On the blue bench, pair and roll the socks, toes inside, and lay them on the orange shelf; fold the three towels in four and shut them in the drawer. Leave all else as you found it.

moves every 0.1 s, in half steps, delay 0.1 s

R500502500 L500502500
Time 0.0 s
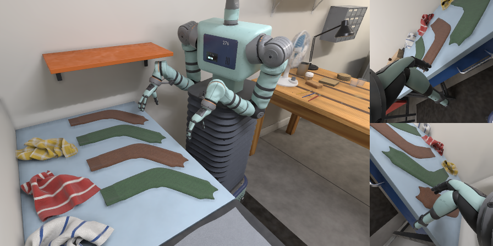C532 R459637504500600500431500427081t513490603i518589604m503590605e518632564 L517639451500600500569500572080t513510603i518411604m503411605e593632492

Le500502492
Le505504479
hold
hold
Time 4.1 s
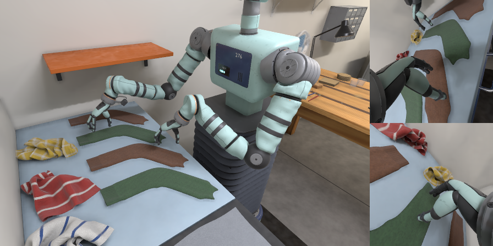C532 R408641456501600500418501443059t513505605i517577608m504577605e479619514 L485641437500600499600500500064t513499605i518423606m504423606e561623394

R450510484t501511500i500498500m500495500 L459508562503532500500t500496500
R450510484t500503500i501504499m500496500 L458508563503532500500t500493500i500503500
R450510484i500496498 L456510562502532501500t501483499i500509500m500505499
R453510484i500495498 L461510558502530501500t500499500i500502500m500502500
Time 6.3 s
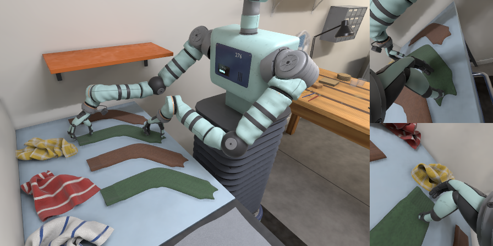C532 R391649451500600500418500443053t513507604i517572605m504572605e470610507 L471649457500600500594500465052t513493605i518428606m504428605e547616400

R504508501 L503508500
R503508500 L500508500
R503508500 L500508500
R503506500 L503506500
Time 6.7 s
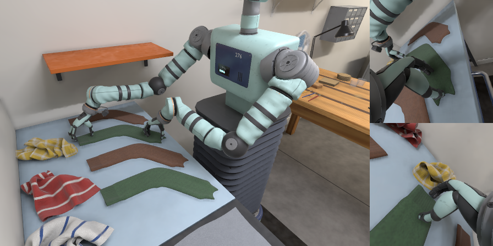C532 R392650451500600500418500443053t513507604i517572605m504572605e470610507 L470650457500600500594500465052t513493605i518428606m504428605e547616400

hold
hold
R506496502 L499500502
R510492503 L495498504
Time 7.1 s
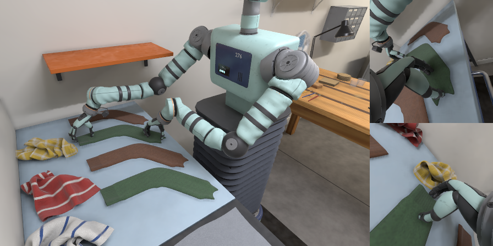C532 R392650451500600500418500443053t513507604i517572605m504572605e470611507 L470650457500600500594500465052t513493605i518428606m504428605e547616400

R518496503 L493498503
R522500503 L495500504
R516504502 L498502503
R507506500 L502506501
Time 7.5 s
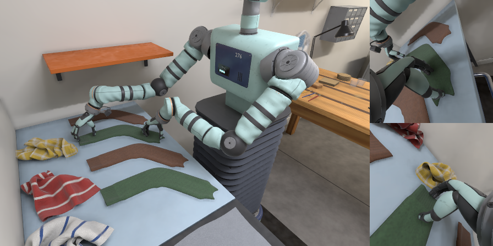C532 R395650452500600500418500443053t513507604i517572605m504572605e473613509 L469650458500600500594500465052t513493605i518428606m504428605e545616401

R503506500 L503506500
R503506500 L501506498
hold
R502504501
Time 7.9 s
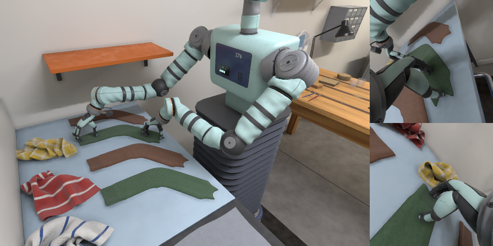C532 R396651451500600500418500443053t513507604i517572605m504572605e473613509 L469651458500600500594500465052t513493605i518428606m504428605e546616401

Rt500502500i500497500m500498500 Lt500498500i500502500m500502501
R500504500t500508500i500495500 Lt500494500i500503500m500502500
Rt501517499i500489500m500495500 Lt501484498i500510499m500505499
Rt501522497i500486499m500493500 L503506500t502475495i500516498m500509498
Rt501518496i500487498m500492499 Lt502476495i500517498m500510499
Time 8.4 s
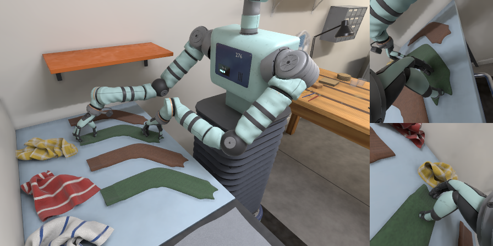C532 R396651451500600500418500443039t513516604i517566605m504569605e473613509 L469651458499600500594501465039t513484604i518433605m504431604e546616401

Rt500510498m500492500 Lt501488497i500511498m500508499
Rt500502500i500496500 Lt500497500i500505499m500505500
Rt500496502i500501501m500498501 Lt499506502i500499500m500501501
Rt499489502i500506501m500502500 Lt499513504i500494502m500497502
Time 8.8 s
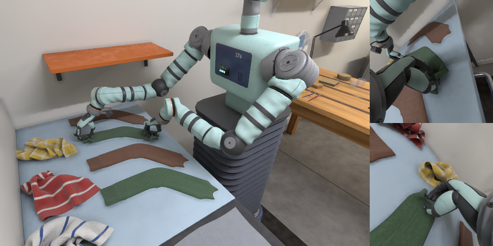C532 R396651451500600500418500443017t514529602i517556604m504560604e473613509 L469651458500600500594500465012t514468601i518445603m504441603e546616401

Rt499486502i500508501m500505501 Lt499517503i500490502m500494502
Rt499488501i500508501 Lt499514502
Rt500490501i501507501m500504501 Li500491501m500494501
Rt500493501i501506501m500503501 Li500493501
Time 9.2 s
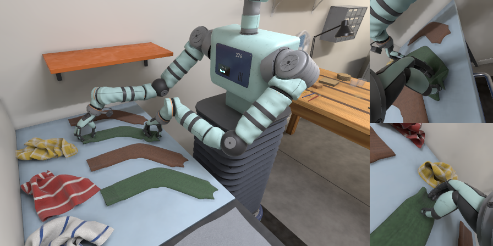C532 R396651451500600500418500443034t512516604i517563605m504563605e473613509 L469651458499600500594500465033t513484604i518438605m504437605e546616401

Rm500503501 Lm499496500
Rt501500500i500501500m500501500 Lt500498500i500500501m500501500
Rt501508499i500496499m500498499 Lt500492499i500504499
Rt501516497i500491498m500496499 Lt501485498i500509499m500505500
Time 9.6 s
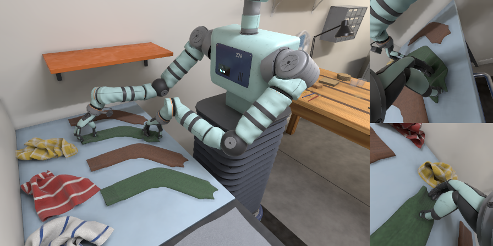C532 R396651451500600500418500443039t513513605i518565605m504564605e473613509 L469651458499600500594501465037t513485604i518435606m503435605e546616401

Rt501522495i499487498m500494499 Lt502480495i500513497m500506499
Rt502523494i499486497m500492499 Lt502481494i500514497m500507498
Rt502517494i499488497m500492498 Li500511498m500507499
Rt501508497m500494499 Lt500495499i500505499
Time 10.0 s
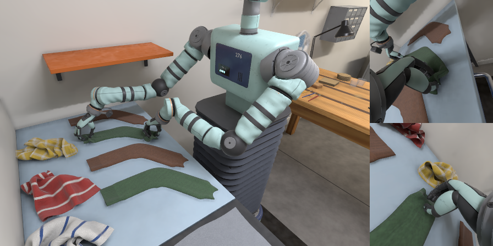C532 R396651451500600500418500443006t514536600i517551603m504557604e473613509 L469651458500600500594500465007t514465600i518448603m504442603e546616401

Rt500501500i500497500m500497500 Lt500499501
Rt499500501m500498501 Lt500497500i500504499m500503500
Li500505499
Rt500504499i500495499m500497500 Lt500494499i500506499m500503500
Rt500507498i500493498m500496499 Lt501489496i499510497m500505499
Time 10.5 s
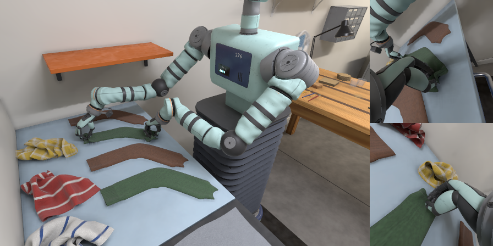C532 R396651451500600500418500443002t514536601i517549603m504552604e473613509 L469651458500600500594500465003t514464601i518449604m504447603e546616401

Rt501509497i500492498m500496499 Lt501485493i499513495m500506498
Rt502516492i500487495m500494498 Lt502483491i499515494m500507498
Rt502517491i500486494m500494498 Lt502482491i499516494
Rt502518490i499485493m500494498 Li500517494
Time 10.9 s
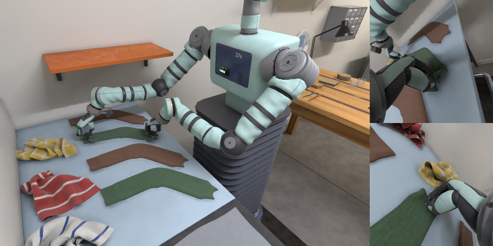C532 R396651452500600500418500443000t514537601i518549604m504548603e473613509 L469651458500600500594500465000t514463601i517449604m503451603e546616401

Rt502518491 Lt502481490i500518493m501505498
Rt502519490i499484493 Lm501506498
Rm500495498 Lt502480489i498518492
Ri503483493 Lm500506498
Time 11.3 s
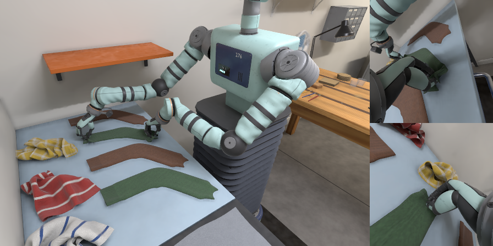C532 R396651451500600500418500443000t512538601i514549604m503547603e473613509 L469651458500600500594500465000t514463601i518449605m504452603e546616401

Li500519492
Rt503519490i500483493
Rm501493498 Lt503479489
Rt503518490i493489495
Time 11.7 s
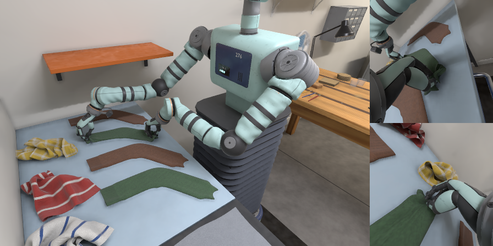C532 R396651452500600500418500443000t513540600i523544603m503547603e473613509 L469651458500600500594500465000t513463601i514450604m504453603e546616401

Ri495488494 Lm500505498
Rt504519490i496486493
Rm500492496
Ri495488494m500491496 Li503520492
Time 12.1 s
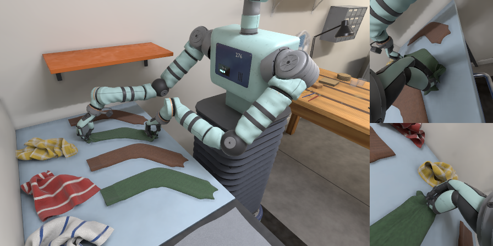C532 R396651451500600500418500443000t512540600i522543603m504548604e473613509 L469651458500600500594500465000t513463602i514449605m503453603e546616401

Ri495487494 Lt503478489
Ri496486493
Rt505519490 Lm501506497
Lt504478488
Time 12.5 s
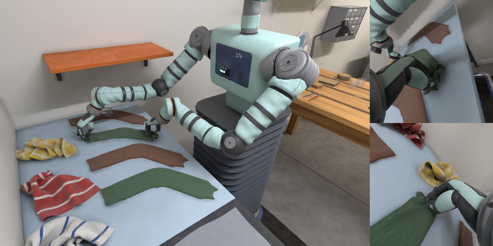C532 R396651451500600500418500443000t511541601i519544604m503548605e473613509 L469651458500600500594500465000t513462602i513449605m503453604e546616401

R503498500 L501500498i503521491
R504488498t505520489i497485492 L501490498
R505480496m501490495 L502482501m500507497
R505478496 L503478502t501477487
R510478490i498484492 L503476502500498500500t501477487
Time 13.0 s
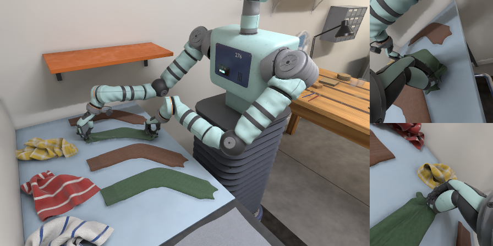C532 R396648451500600500418500443000t510541601i518544604m503548605e473613508 L469648458500600500594500465000t516463602i518450605m504455603e545615401

R519478477 L504476505500494500500
R523478467 L504476505500490500500
R523478465 L504476505500488500500
R524478466 L504474508500490500500e491494506
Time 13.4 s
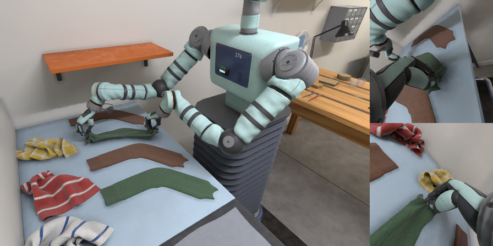C532 R400643445500600500418500443000t510541601i518544604m503548605e474613505 L469642459500600500596500470000t516463602i519449606m503456603e544615403

R524478466 L504476508500490500500e486488500
R522472469 L504472505500490500500e482484497
R520460472500498500500 L505460503500490500500e481484499
R517450476500496500500 L507454505500492500500e480484501
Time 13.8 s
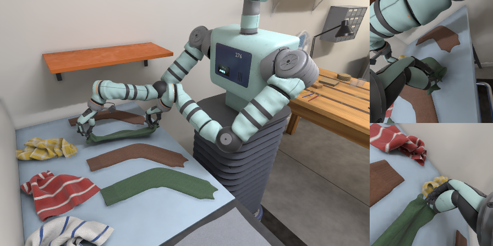C532 R404636438500600500418500443000t510541601i518544604m503548605e474613500 L470635460500600500598500478000t516463602i519449606m503456603e541612403

R517448480500496500500 L507454505500492500500e476478495
R517450480500496500500 L507454505500490500500e471470492
R518450478500494500500 L508454503500490500500e470468491
R517450480 L510454500500494500500e472466485
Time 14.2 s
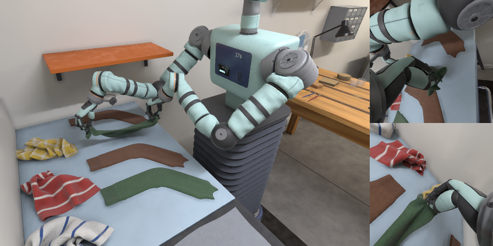C532 R408625433500600500420500440000t510541601i518544604m503548605e473610495 L471625461500600500599500485000t516463602i519450606m503456603e535607401

R516456484 L513458489e477464474
R515460486 L514460483e480462466
R516462487e485482494 L517460483e481458464
R516460487e481480499 L517460483e479454463
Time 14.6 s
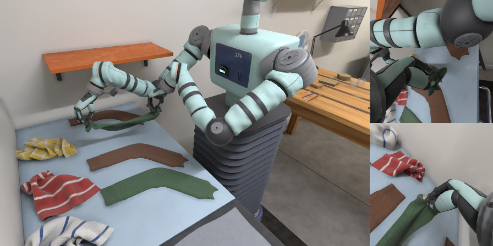C532 R411615430500600500421500439000t510541601i518544604m503548605e472607492 L473615459500600500599500487000t516463602i519450606m503456603e530598395

R515460489 L514462483e482450463
R520468485 L523472475500502497500e489450453
R529484479500502500500e497494493 L537484458499506494500e507464441
R536496477e498498499 L547496448499508492500
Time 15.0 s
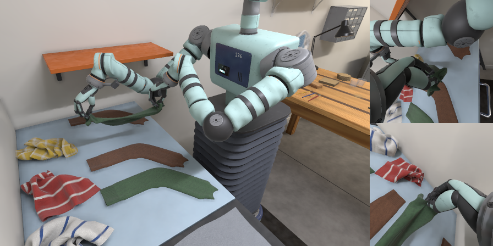C532 R415607427500600500420500439000t510541601i518544604m503548605e470605489 L478607453501600500599499486000t516463602i519450606m503456603e529589384

R536498477500502500500e503500495 L548498446497508490500
R536498477500504500500e501498496 L548500446497508490500
R538498478500504500500e502498494 L548500446498510489500
R538498478500504500500e504498491 L549500444498510489500
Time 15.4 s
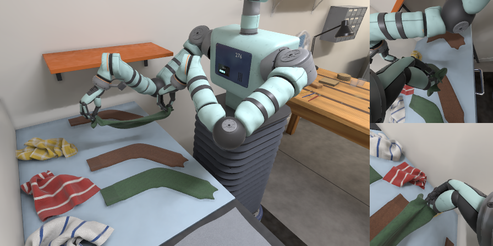C532 R423607421500600500419500442000t510541601i518544604m503548605e471605488 L489607441507600498598493479000t516463602i519450605m503456603e537588372

R536498477e500494493 L548500446498508489500
R532500479498502499500e496494495 L545502451497508490500i498521490
R528502485e497496498 L535504461497508493500
R524504487e497496498 L529504469499506494500
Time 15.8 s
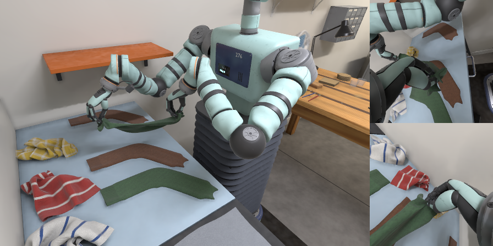C532 R430606416500600500418500443000t510541601i518544604m503548605e471604487 L499606429513599496595486473000t516463602i518449605m503456603e547587362

R521504488e497494498 L528504471499506494500
R523504489e499496494 L529506469496506495500
R524504487 L529504469498506496500
R522504486 L531504470499506494500
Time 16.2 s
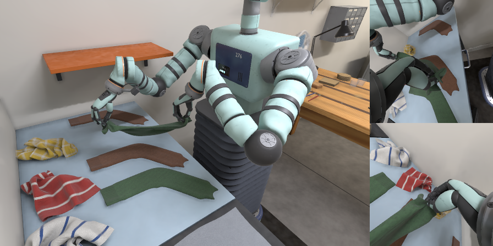C532 R435607413500600499418500443000t510541601i518544604m503548605e471604487 L505607422517598494593482469000t515463602i517449605m503456603e555587357

R522502486e501496491 L528504471499504494500
R517502490e495494497 L522506479498504496500
R508502499 L511502491
hold
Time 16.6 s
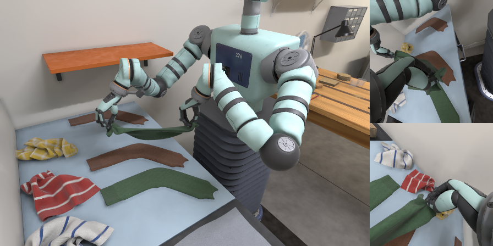C532 R439607410500600499418500443000t510541601i518544604m503548605e471604486 L510607417519598493592480466000t515463602i517449605m503456603e561586354

hold
hold
hold
hold
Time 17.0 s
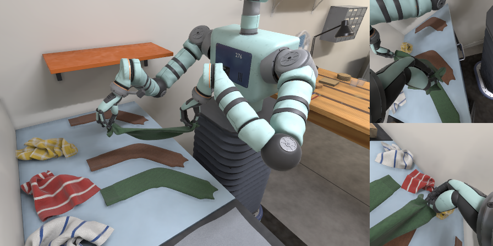C532 R439607411500600499418500443000t510541601i518544604m503548605e471604486 L510607417519598493592479466000t515463602i517449605m503456603e561586354

R500502503
hold
hold
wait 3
R505512489 L505514489
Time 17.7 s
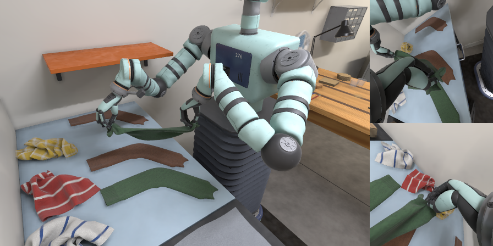C532 R439607411500600499418500443000t510541601i518544604m503548605e471604486 L510607417519598493592479466000t515463602i517449605m503456603e561586354

R510524475e493490495 L512526476
R514528470502500501500e487484498 L516528470500500503500
R514528470e493488493 L516528470
R512528472 L514528473
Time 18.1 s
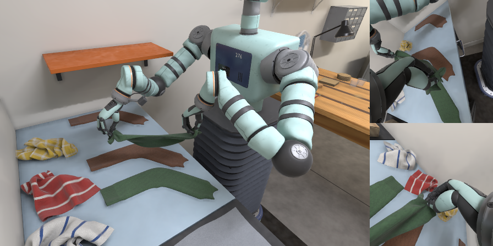C532 R441613404500600500418500443000t510541601i518544604m503548605e470601484 L513613410518598493592481466000t515463602i517449605m503456603e571591353

R512528472 L514528473
R512526472e499488487 L514528473500500503500e553524505
R512526472e491482491 L515528472e553524508
R512528472e496484488 L515528472
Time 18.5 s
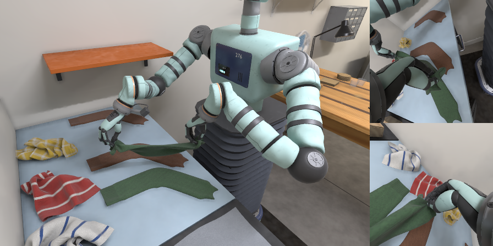C532 R443619398500600500418500443000t510541601i518544604m503548605e470599482 L516619404517598494592482465000t515463602i517449605m503456603e583596354

R512528472e498486486 L514528473500500503500
R509528477e493482490 L509530477
R504528481e497488490 L507532480500500503500
R503528482e504494488 L506530482501500506500
